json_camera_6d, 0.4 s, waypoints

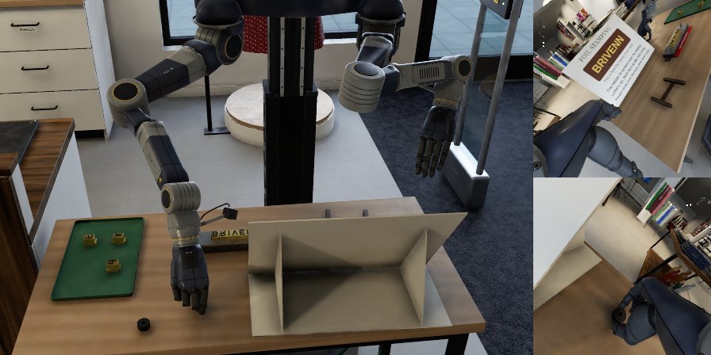R -143 275 1264, 1 84 54, 21 53 -82, 11, tips 15 27 124, 15 62 125, 6 44 71, -10 40 63, -21 39 57. L 406 -45 1488, 0 84 54, 43 -49 76, 96, tips 15 12 123, 21 -106 124, 4 -106 125, -13 -107 122, -28 -104 102. Base. Camera 927, -1 -84 -54
{"right": {"position": [-0.143, 0.275, 1.264], "rotation": [0.978, -0.118, 0.171, 0.208, 0.527, -0.824], "gripper": 0.011, "thumb": [0.015, 0.027, 0.124], "index": [0.015, 0.062, 0.125], "middle": [0.006, 0.044, 0.071], "ring": [-0.010, 0.040, 0.063], "little": [-0.021, 0.039, 0.057]}, "left": {"position": [0.406, -0.045, 1.488], "rotation": [-0.901, -0.229, 0.368, 0.433, -0.486, 0.759], "gripper": 0.096, "thumb": [0.015, 0.012, 0.123], "index": [0.021, -0.106, 0.124], "middle": [0.004, -0.106, 0.125], "ring": [-0.013, -0.107, 0.122], "little": [-0.028, -0.104, 0.102]}, "base": [0.000, 0.000, 0.000]}

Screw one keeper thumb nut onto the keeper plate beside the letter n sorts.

{"right": {"position": [-0.142, 0.272, 1.262], "rotation": [0.978, -0.118, 0.171, 0.208, 0.527, -0.824], "gripper": 0.000, "thumb": [0.016, 0.041, 0.120], "index": [0.017, 0.050, 0.121], "middle": [0.007, 0.044, 0.066], "ring": [-0.010, 0.040, 0.058], "little": [-0.021, 0.039, 0.053]}, "left": {"position": [0.406, -0.045, 1.488], "rotation": [-0.901, -0.230, 0.367, 0.433, -0.485, 0.760], "gripper": 0.096, "thumb": [0.015, 0.012, 0.123], "index": [0.021, -0.106, 0.124], "middle": [0.004, -0.106, 0.125], "ring": [-0.013, -0.107, 0.122], "little": [-0.028, -0.104, 0.102]}, "base": [0.000, 0.000, 0.000]}
